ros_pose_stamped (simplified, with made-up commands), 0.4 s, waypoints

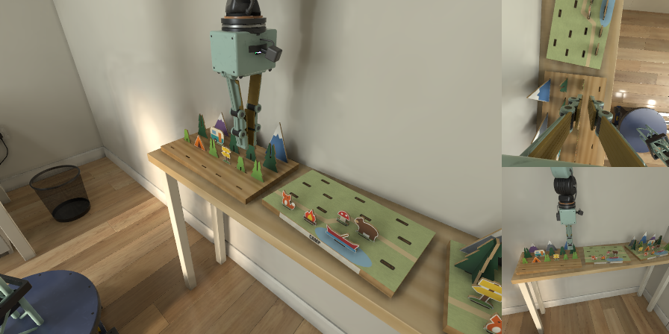R 711 333 900, 2 0 -100, -54 -84 -1, 16. Camera 844 -232 1184, -18 82 -54, 98 21 0
pose: {position: {x: 0.7108, y: 0.3325, z: 0.8996}, orientation: {x: -0.960, y: 0.281, z: -0.008, w: 0.002}}
gripper: {position: 0.0160}

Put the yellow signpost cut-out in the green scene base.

pose: {position: {x: 0.6452, y: 0.3848, z: 0.8950}, orientation: {x: -0.963, y: 0.270, z: -0.001, w: 0.001}}
